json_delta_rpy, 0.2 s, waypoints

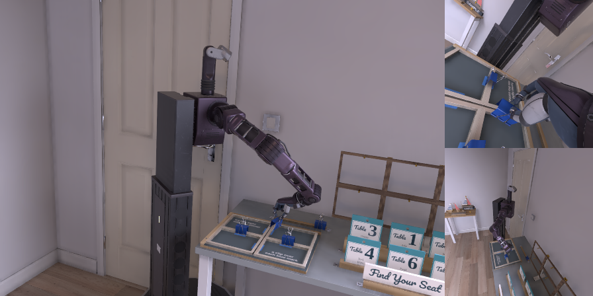R 231 -388 116, -9 23 -97, -29 93 25, 0, tips 16 33 101, 18 52 103, 5 38 53, -8 36 47, -18 35 43. Base. Camera -768 -1685 838, 46 85 -26, 89 -46 6

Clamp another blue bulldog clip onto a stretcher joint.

{"arm": {"position": {"x": -17.2, "y": -6.7, "z": -0.8}, "rotation": {"roll": 1.0, "pitch": 0.8, "yaw": 5.9}, "thumb": {"thumb_x": -6.6, "thumb_y": 3.6, "thumb_z": 1.0}, "index": {"index_x": -0.2, "index_y": -8.2, "index_z": -0.1}, "middle": {"middle_x": 0.0, "middle_y": -0.3, "middle_z": 0.3}, "ring": {"ring_x": -0.1, "ring_y": -0.1, "ring_z": 0.1}, "little": {"little_x": 0.7, "little_y": -0.8, "little_z": 0.7}}}
